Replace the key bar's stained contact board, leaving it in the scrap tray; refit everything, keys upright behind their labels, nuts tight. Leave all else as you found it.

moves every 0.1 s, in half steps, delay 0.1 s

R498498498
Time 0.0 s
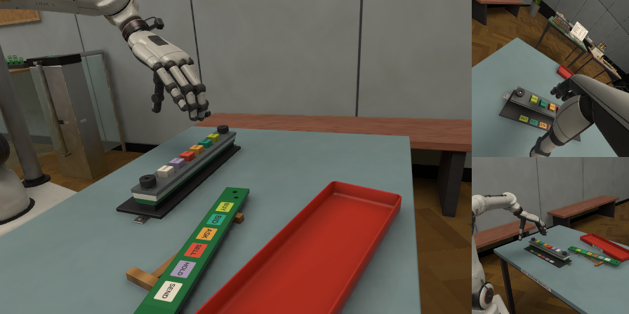C522 R462548459500600500582500443136t521485675i530648677m506649678r482650673l460647646e330476455

B505499500
B518496500
B531492500
R502502494 B536490500
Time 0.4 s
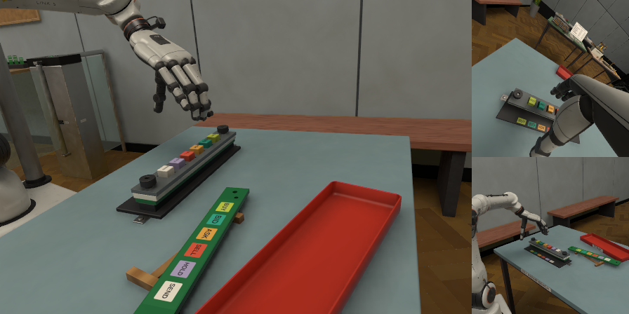C522 R468548452500600500582500442136t521484675i530648677m506649678r482650673l460647646e334476450

B529492500
B514497500
hold
hold
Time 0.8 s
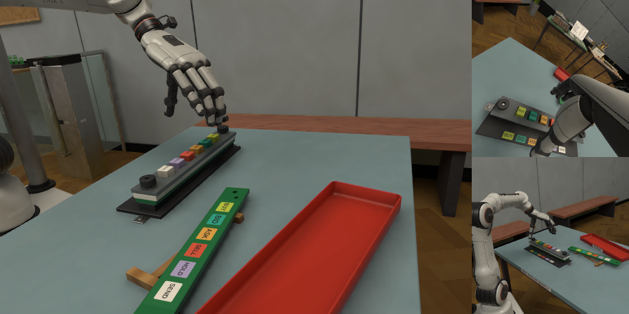C522 R472548447500600500582501443136t521484675i530649677m506649678r482650673l460647646e340476444

hold
hold
hold
hold
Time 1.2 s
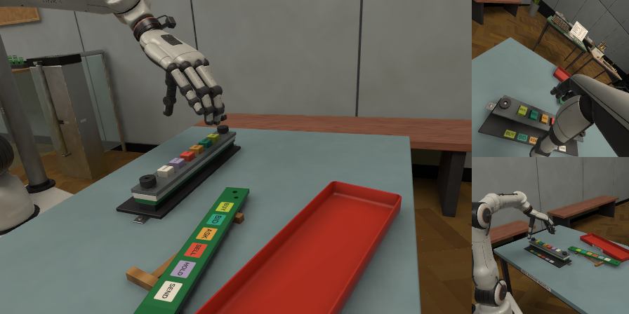C522 R472548448500600500582500442136t521484675i530649677m506649678r482650673l460647646e340476444

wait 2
R498500498e500490500
Re502482500
Re502476500
R498500500e504472500
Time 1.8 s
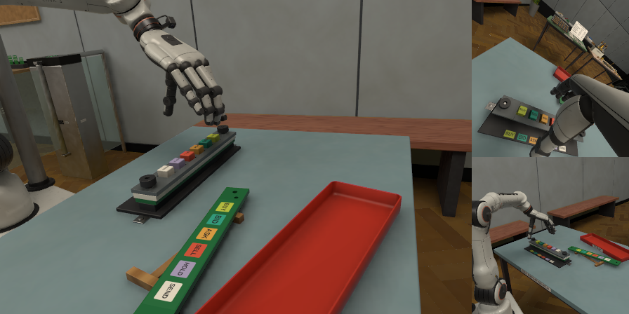C522 R472548448500600500582500443136t521484675i530649677m506649678r482650673l460647646e340473444

Re504466500
Re506462500
Re506460500
Re506460500
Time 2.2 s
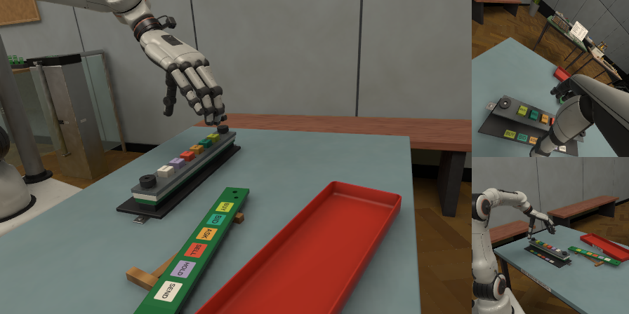C522 R472548448500600500582500442136t521484675i530649677m506649678r482650673l460647646e342465444

Re508460501
Re508462501
Re508464501
Re508468501
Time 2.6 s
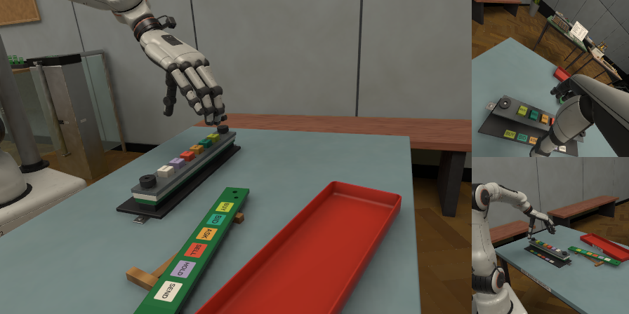C522 R472548448500600500582500443136t521484675i530649677m506649678r482650673l460647646e343456445

Re506474500
R498496498e504480500
Re502486500
hold
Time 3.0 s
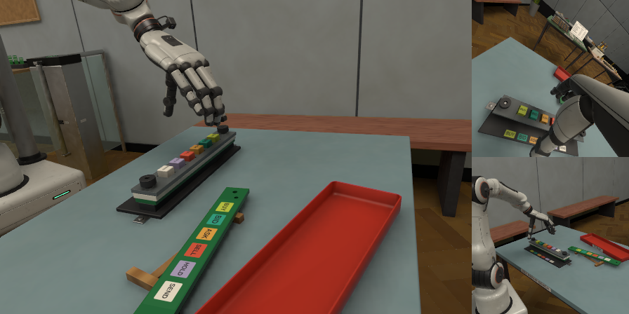C522 R472548448500600500582500442136t521484675i530649677m506649678r482650673l460647646e345451445

hold
R496498500
hold
hold
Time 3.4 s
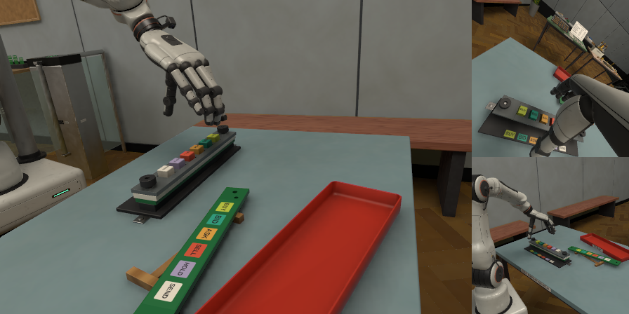C522 R472548448500600500582500442136t521484675i530649677m506649678r482650673l460647646e345451445

hold
Ri499500500m500497500
Ri497500500m500473498r500485502l500497502
Ri494500500m501437479r501441491l502469509
Ri493500499m502422446r502416458l509424494
Rm503443438r503427424l511413455
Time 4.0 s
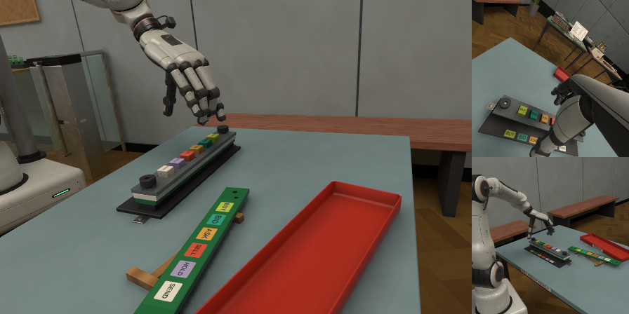C522 R472548448500600500582500442104t521484675i523646677m507574642r484575649l466591651e345451445

Rm502475455r501465432l506443432
Rm501495482r501493463l502483450
Rm500498491l501500480
Ri499501500m500500494r501501498l501501493
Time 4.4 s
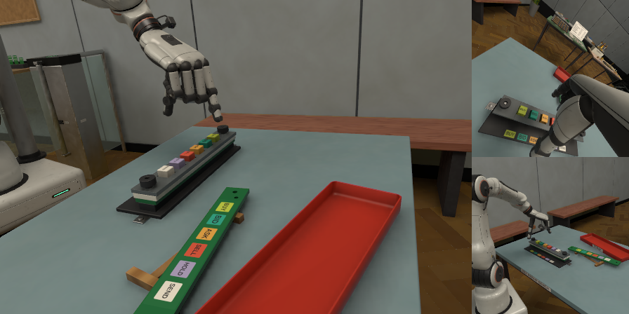C522 R472548448500600500582500442097t521484675i522643678m508562611r485557595l469554590e345451445

R497498490t500506501i499496500m500500495l501501495
R491500477t500511501i500490500
R483500459500502500500t500513501i500488500
R476500440t500513500i500489500
